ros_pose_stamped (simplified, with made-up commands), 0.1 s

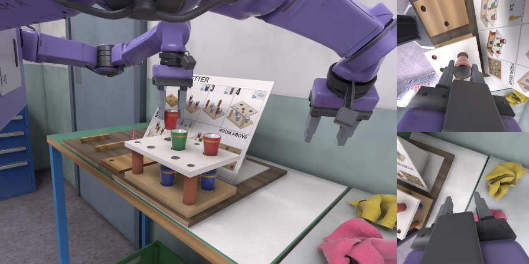R 697 -288 186, 34 45 -83, 80 -60 0, 52. L 469 -2 181, 0 0 -100, 99 -11 0, 41. Base. Camera 246 -637 307, 42 87 -25, 91 -42 6
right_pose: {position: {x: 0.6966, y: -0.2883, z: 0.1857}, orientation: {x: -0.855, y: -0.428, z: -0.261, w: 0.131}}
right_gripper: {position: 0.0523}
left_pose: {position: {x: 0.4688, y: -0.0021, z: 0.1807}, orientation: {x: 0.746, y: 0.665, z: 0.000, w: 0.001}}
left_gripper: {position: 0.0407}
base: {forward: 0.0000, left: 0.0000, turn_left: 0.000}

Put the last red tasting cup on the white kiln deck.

right_pose: {position: {x: 0.6965, y: -0.2881, z: 0.1859}, orientation: {x: -0.855, y: -0.428, z: -0.261, w: 0.131}}
left_pose: {position: {x: 0.4690, y: -0.0023, z: 0.1755}, orientation: {x: 0.746, y: 0.666, z: -0.001, w: 0.001}}
left_gripper: {position: 0.0307}
base: {forward: 0.0001, left: 0.0000, turn_left: 0.000}
